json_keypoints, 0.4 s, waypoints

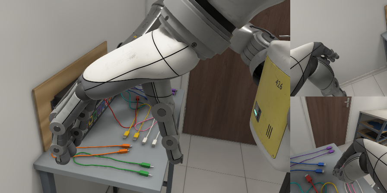R 467 -357 136, 29 -42 -86, -82 -57 1, 0, tips 18 46 133, 19 56 134, 7 47 77, -11 44 68. L 463 404 396, 0 0 -100, -100 0 0, 104, tips 9 10 133, 25 -112 135, 6 -113 135, -11 -113 131. Base. Camera 423 643 585, 6 -89 -46, -100 -9 4
{"right": {"points": [432.3, -306.3, 239.1, 475.0, -351.5, 136.0, 458.5, -362.8, 136.1], "thumb": [18.0, 46.2, 132.6], "index": [19.2, 56.1, 133.7], "middle": [7.0, 47.1, 76.6], "ring": [-10.9, 44.1, 67.9]}, "left": {"points": [462.8, 404.3, 516.0, 400.7, 404.2, 396.1, 524.4, 404.3, 395.9], "thumb": [8.8, 9.9, 133.1], "index": [24.9, -112.5, 134.8], "middle": [6.5, -112.6, 135.3], "ring": [-11.4, -113.2, 131.3]}, "base": [0.0, 0.0, 0.000]}

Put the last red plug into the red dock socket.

{"right": {"points": [498.9, -352.1, 160.0, 523.1, -403.8, 54.1, 503.7, -408.9, 54.0], "thumb": [16.9, 39.0, 133.8], "index": [17.2, 62.8, 136.2], "middle": [7.0, 48.2, 78.0], "ring": [-10.9, 43.8, 71.2]}, "left": {"points": [463.3, 403.0, 516.1, 401.2, 403.0, 396.2, 524.9, 403.0, 396.0]}, "base": [0.1, 0.0, 0.000]}
